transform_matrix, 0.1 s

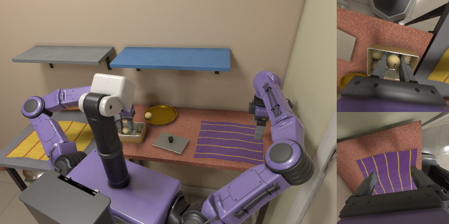R 537 -314 909, 0 0 -100, -97 -24 0, 94. L 355 219 866, 0 0 -100, -33 94 0, 37. Base. Camera -252 -359 1536, 70 40 -59, 46 -89 -6
right matrix: 0.243 -0.970 -0.004 0.537 -0.970 -0.243 -0.002 -0.314 0.001 0.004 -1.000 0.909; gripper: 0.094
left matrix: -0.945 -0.328 -0.001 0.355 -0.328 0.945 -0.001 0.219 0.002 -0.001 -1.000 0.866; gripper: 0.037
base: 0.000 0.000 0.000

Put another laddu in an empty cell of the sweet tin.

left matrix: -0.944 -0.329 0.000 0.355 -0.329 0.944 -0.001 0.219 0.000 -0.001 -1.000 0.851; gripper: 0.034
